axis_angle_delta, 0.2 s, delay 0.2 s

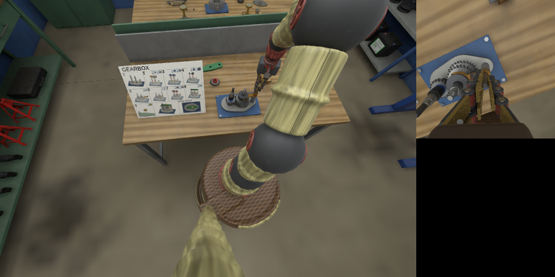R 389 -352 160, 0 -1 -100, -69 -72 0, 9. Camera 24 161 841, 32 -17 -93, -47 -88 0

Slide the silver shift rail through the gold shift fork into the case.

position: 0.0 0.0 -1.0; rotation: -0.87 -0.49 0.08 0.2; gripper: 0.0
